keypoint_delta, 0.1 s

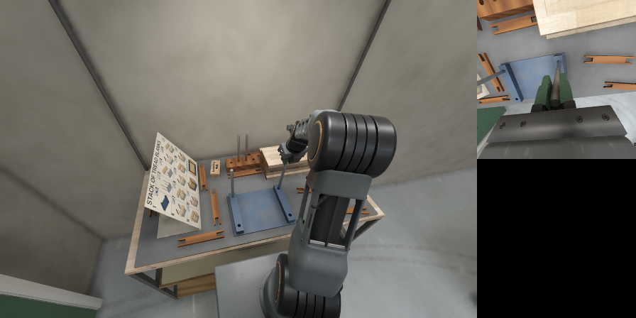R 209 553 537, -6 96 27, 98 0 21, 14. Base. Head -12 46. Camera 817, 0 72 70, 100 0 0

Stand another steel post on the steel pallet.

R499503501513500503487500497 B500500500 E500500
